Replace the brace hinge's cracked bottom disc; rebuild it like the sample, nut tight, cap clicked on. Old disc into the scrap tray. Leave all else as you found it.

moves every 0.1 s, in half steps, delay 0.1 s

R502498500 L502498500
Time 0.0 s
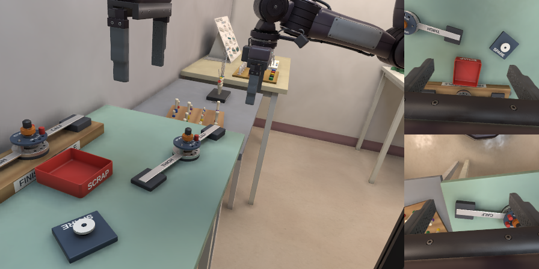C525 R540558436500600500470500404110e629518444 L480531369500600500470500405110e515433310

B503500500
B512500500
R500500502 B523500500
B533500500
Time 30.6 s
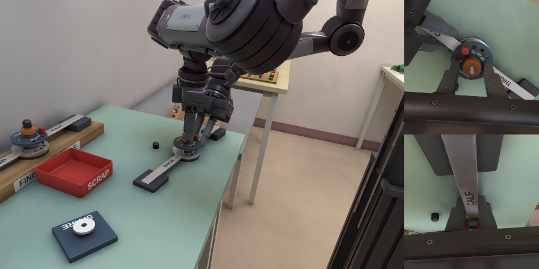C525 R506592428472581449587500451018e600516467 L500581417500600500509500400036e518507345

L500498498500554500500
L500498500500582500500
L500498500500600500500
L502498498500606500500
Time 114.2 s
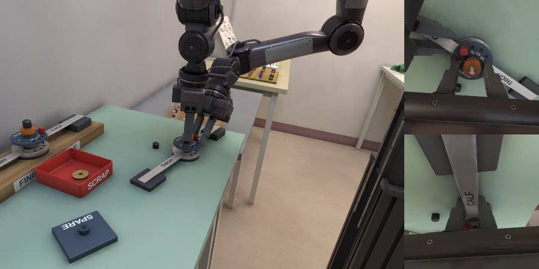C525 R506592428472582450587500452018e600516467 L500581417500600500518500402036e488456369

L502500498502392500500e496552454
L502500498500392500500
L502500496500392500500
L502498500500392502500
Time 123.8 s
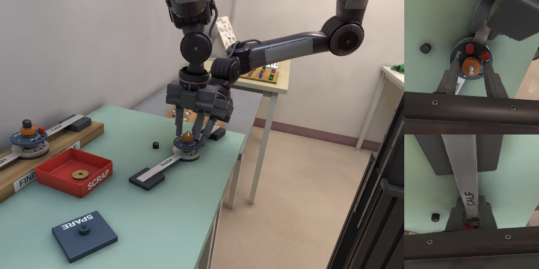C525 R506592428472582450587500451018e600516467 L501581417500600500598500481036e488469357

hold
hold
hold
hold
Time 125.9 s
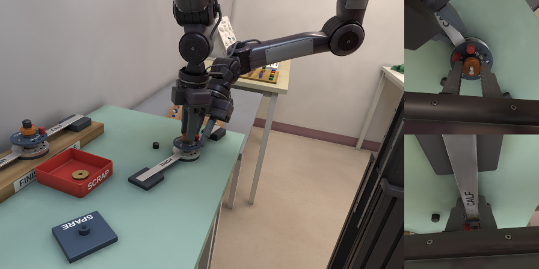C525 R506592428472582450587500451018e600516467 L500581417500600500530500405026e487459365

hold
hold
L502498498498524500500
L502498498498546500500
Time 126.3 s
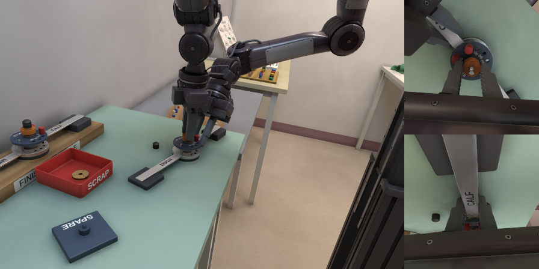C525 R506592428472582450587500450018e600516467 L500581417500600500522500403026e488458366

L502498498500554500500
L502498498500552500500
L502498498498532500500
L502498498500512500500
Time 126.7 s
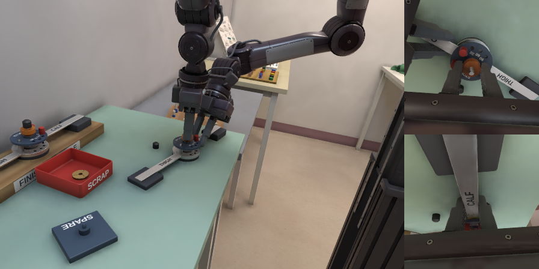C525 R506592428471582450587500450018e600516467 L500581417500600500491500400027e488455370

L500498498500504500500
hold
hold
L502498498500504500511
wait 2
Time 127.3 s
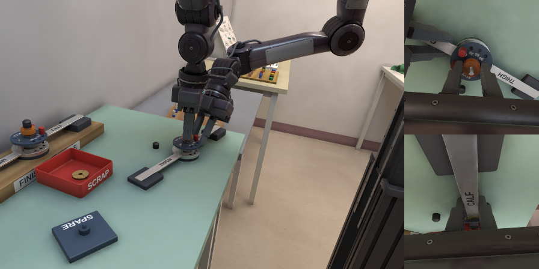C525 R506592428471581450587500450018e600516467 L500581417500600500490500401026e488455370

hold
hold
L500500498
hold
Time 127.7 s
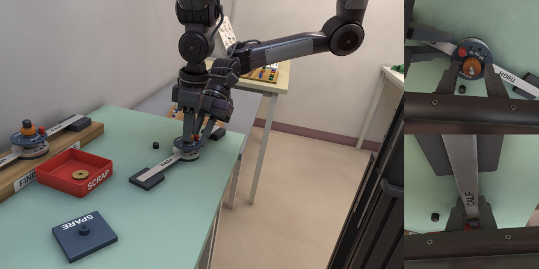C525 R506592428472581449587500451018e600516467 L500581417500600500489500401037e488455370

L502496498
L502490498500498500500
L496482500500494500500
L488476502500488500500
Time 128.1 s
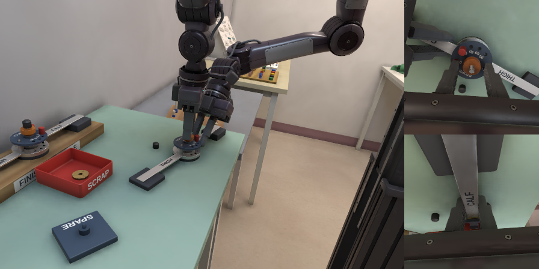C525 R506592428472581449587500451018e600516467 L500579417500600500490500400037e488454369

L472472506500482500500
L456474512500476500500
L442486516500470502500
L438502515500466500500
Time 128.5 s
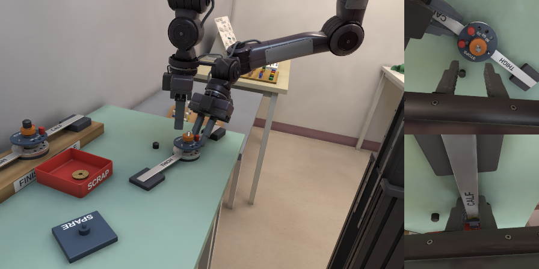C525 R506592428472581449588500452018e600516467 L489575420500600500512500401037e487452368

L446522514500466500500
L456534512500466500500
L474540508500472500500
L490536502502478502500
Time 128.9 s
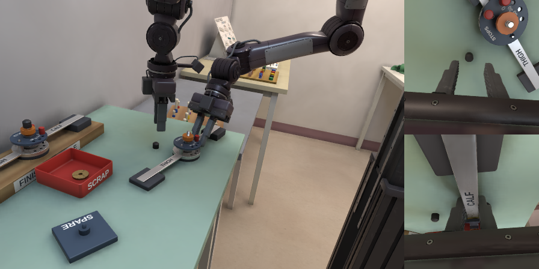C525 R506592428472581449588500452018e600516467 L481582423501600499534499406037e489459370

L498528498502484502500
L500518498500490500500
L502508498500496500500
hold
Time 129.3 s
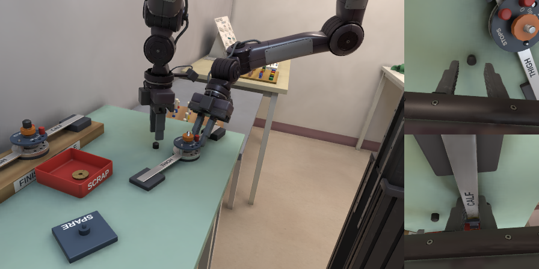C525 R506592428472581449588500452018e600516467 L480586423500600500540500409037e490464371

hold
hold
L500504498
L500510498
L502516498
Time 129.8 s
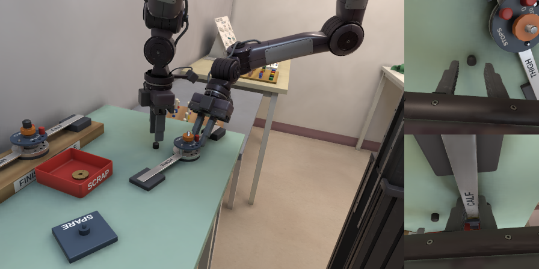C525 R507592428472581449588500452018e600516467 L480587423500600500540500409037e491464371

L502522498
L502526498
L500524498
L500516498
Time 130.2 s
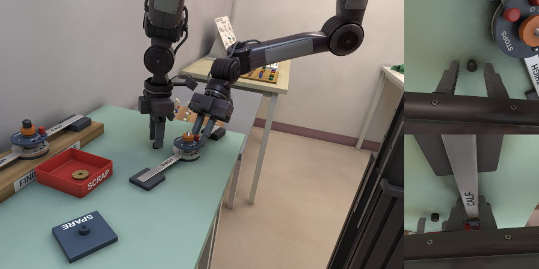C525 R507592428472581449588500452018e600516467 L480593423500600500540500409037e493469373

L500508498
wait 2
L502498498
hold
L502498498500500500463
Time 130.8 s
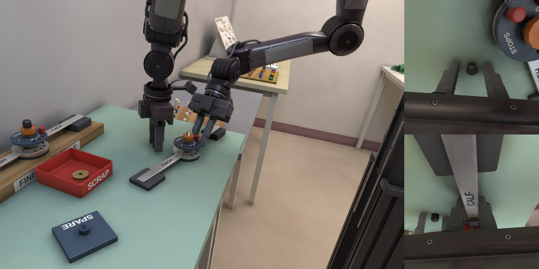C525 R507592428472581449588500452018e600516467 L480594423500600500540500408037e494470373

hold
hold
hold
hold
hold
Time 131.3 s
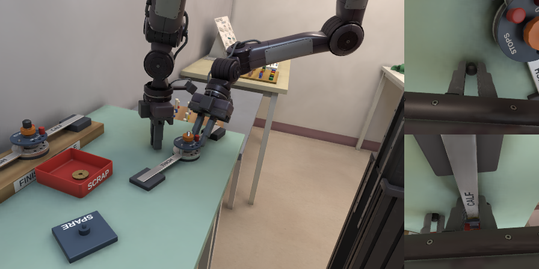C525 R507592428472581449588500452018e600516467 L480594423500600500540500408015e494470373

hold
L500492498
L500484498
L502466498
L504448496
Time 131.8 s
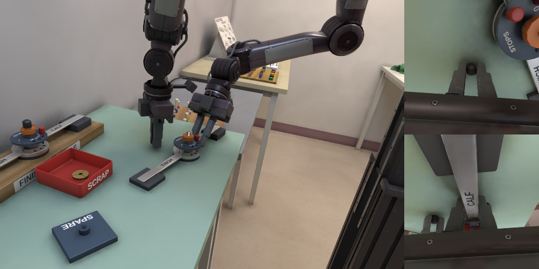C525 R506592428472581449588500452018e600516467 L480591423500600500540500408015e492467372

L506438494
L516434492
L538446486
L558464480
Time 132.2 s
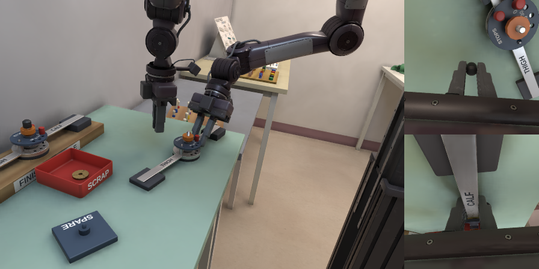C525 R506592428472581449588500452018e600516467 L483578422500600500540500408015e487457367

L572482477
L574494477
L558502482
L534502488
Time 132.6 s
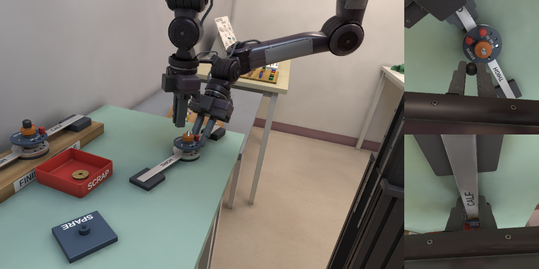C525 R507592428472581449588500452018e600516467 L499575418500600500540500408015e486455364

L514502492
L504500496
hold
hold
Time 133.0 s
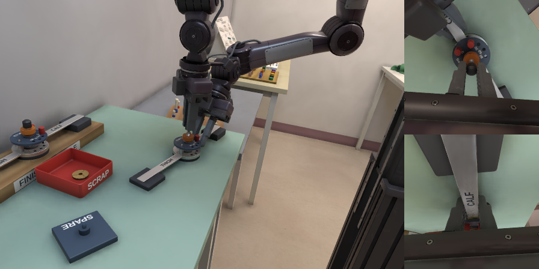C525 R506592428472581449588500452018e600516467 L500575417500600500540500409015e486456364

L502500500
L504502500
L504506500
L502510498
L500514498
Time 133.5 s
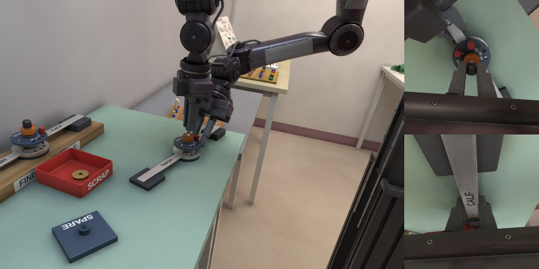C525 R506592428472581449588500452018e600516467 L501577417500600500540500408015e487457364

L500514498
L502516498
L502516498
L502522498
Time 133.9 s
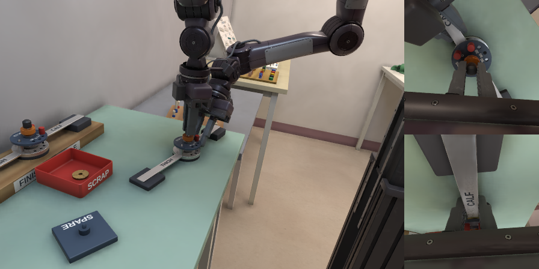C525 R507592428472582449587500452018e600516467 L501578417500600500540500408015e487458365

L502526498
L502528498
hold
L502520496
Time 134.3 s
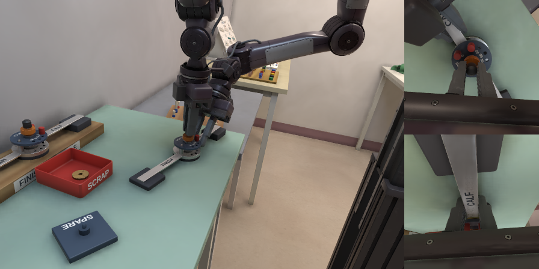C525 R507592428472581449587500451018e599516467 L501579417500600500540500408015e487459365

L502512496
L500506496
L500500496
hold
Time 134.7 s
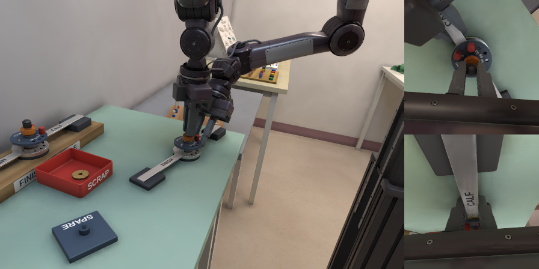C525 R507592428472581449587500452018e600517467 L501579417500600500540500408015e487458365

hold
hold
L504500498500500500512
hold
hold
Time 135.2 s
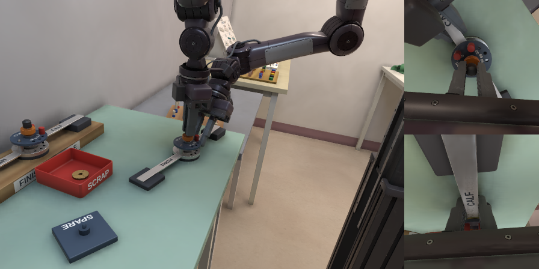C525 R506592428472582449587500452018e600516467 L501579417500600500540500408015e487458365

hold
hold
L500498498
L500494498
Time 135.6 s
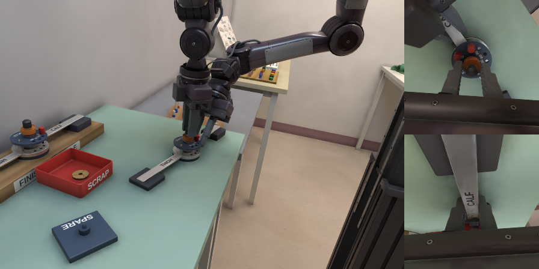C525 R506592428472581449588500452018e600516467 L501579417500600500540500408027e487458365

L500484498
L500478496
L502478496
L502482498
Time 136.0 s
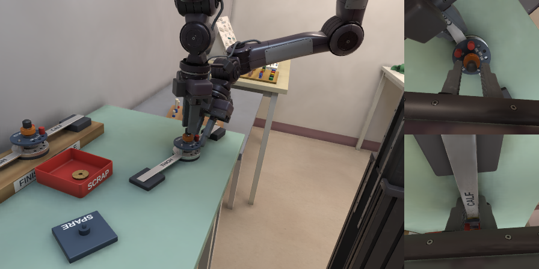C525 R506592428472581449588500452018e600516467 L501575417500600500540500408027e486456364

hold
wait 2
L502500498500500500473
hold
L500498498
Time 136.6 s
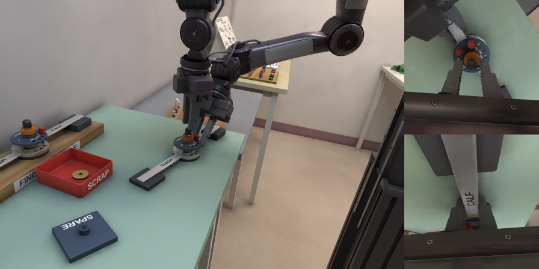C525 R506592428472581449588500452018e600516467 L501574417500600500540500408027e486455364

hold
hold
hold
hold
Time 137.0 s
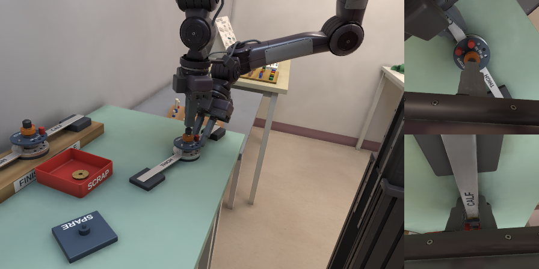C525 R506592428472581449588500452018e600516467 L501574417500600500540500408000e486455364

hold
L502502498
L502506498
L502510498
L502512498
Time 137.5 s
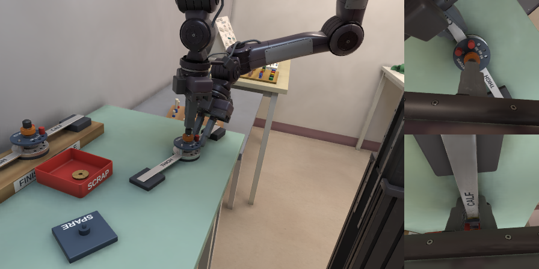C525 R506592428472581449588500452018e600516467 L501575417500600500540499408000e486456364

L502514498
L502520498
R500500498 L500526496
L500530496
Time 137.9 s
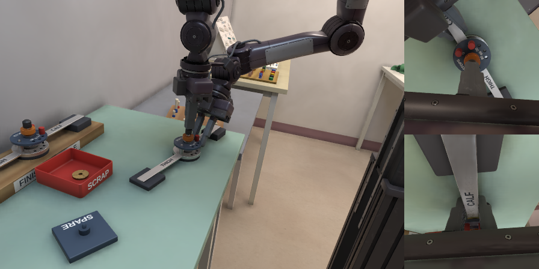C525 R507592428472581449588500452018e599516467 L501576418500600500540500408000e487456364

L500528496500500500500
L500520496
L500510496
L500498496
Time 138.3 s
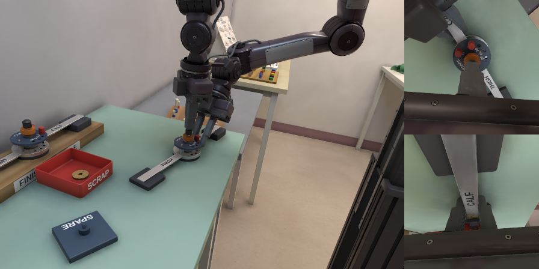C525 R507592428472581449588500452018e600517467 L501576417500600499540499408000e487456364

L500488496
L502480498
L504482498
L504490496
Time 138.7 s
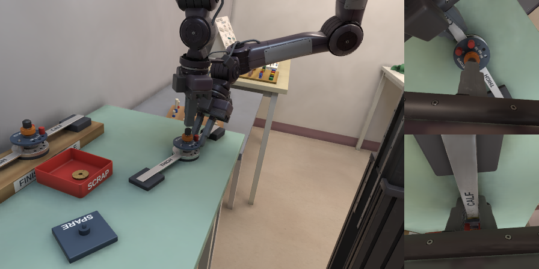C525 R506592428472581449588500452018e600517467 L501573417500600500540500408000e486454363

hold
hold
hold
L500500500500500500528
hold
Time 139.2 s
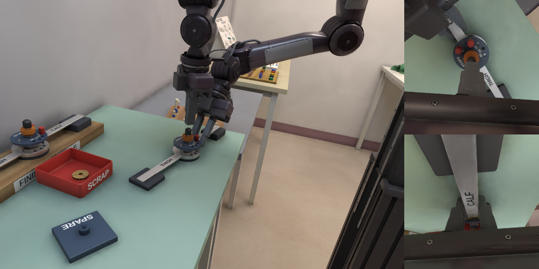C525 R506592428472581449588500452018e600516467 L501573417500600500540500408000e486454363

L502498498
hold
hold
hold
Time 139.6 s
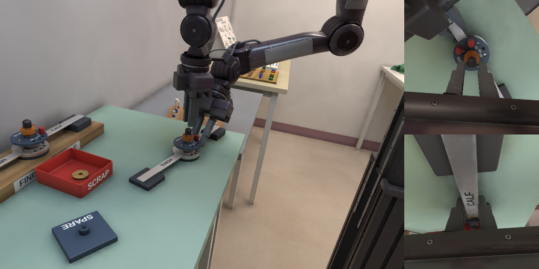C525 R506592428472581449588500452018e600516467 L501572417500600500540500408028e486454363

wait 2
L502502498
L502508498
L500516498
L500524498
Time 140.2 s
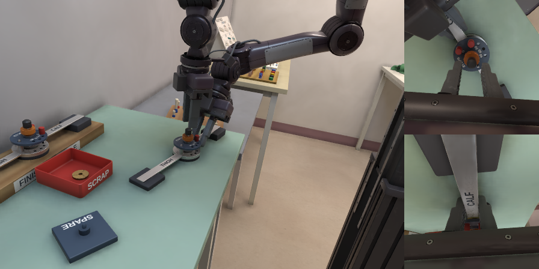C525 R506592428472581449588500452018e600516467 L500574417500600500540500408028e486455364

L500524498
L500518498
L502510498
hold
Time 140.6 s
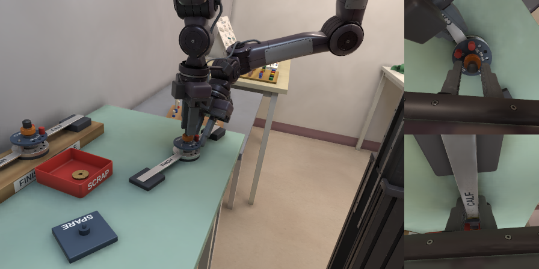C525 R506592428472581449588500452018e600516467 L500579417500600499540500408028e487458365

hold
hold
L500500498500500500472
hold
hold
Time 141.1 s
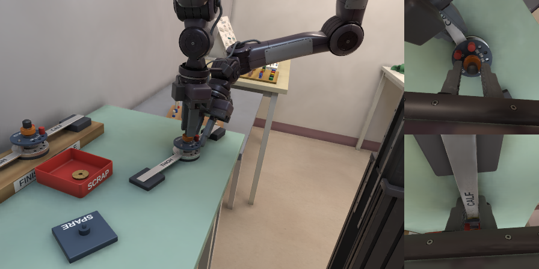C525 R506592428472581449588500452018e600516467 L500579417500600499540499408028e487458365

hold
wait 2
L502498498
L502496498
hold
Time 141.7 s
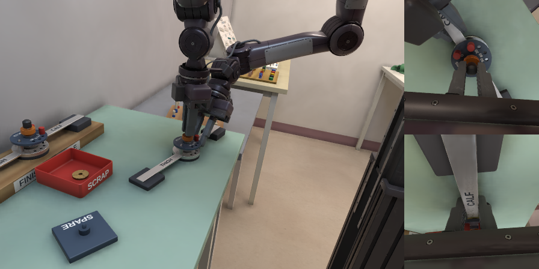C525 R506592428472581449588500452018e600516467 L500579417500600499540499408015e487458365

L502494500
hold
L502494500
hold
hold
R502502498502500500537 L502494500502500500535
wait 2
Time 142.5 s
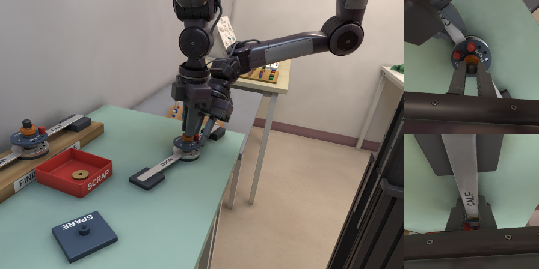C525 R506592428472582450588500452018e600516467 L500578418500600500540500408025e487458364

hold
hold
hold
R500498498500500500500
